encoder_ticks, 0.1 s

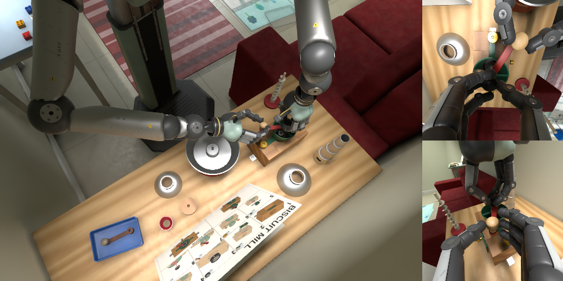R joints 55 49 -93 100 5 2 151, 598 -34 190, 52 79 -31, 84 -55 0, 22, tips 0 -21 145, 23 19 146, 0 19 147, -23 19 146. L joints 94 0 -114 50 -73 18 131, 648 42 193, 0 0 -100, -98 20 0, 20, tips 0 14 142, 23 -3 140, 0 -24 147, -23 -3 140. Torso joints 803. Base. Camera 741 -427 977, -26 28 -92, 70 72 2
2676,2609,992,3191,2108,2066,3765,22,0,-21,145,23,19,146,0,19,147,-23,19,146,3115,2047,748,2617,1216,2257,3534,20,0,14,142,23,-3,140,0,-24,147,-23,-3,140,803,0,0,2048

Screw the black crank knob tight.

2680,2611,995,3195,2104,2064,3769,21,0,-20,145,23,19,146,0,19,147,-23,20,146,3158,2033,652,2647,1286,2341,3269,5,0,-10,129,23,0,140,0,5,137,-23,-1,140,800,0,0,2048
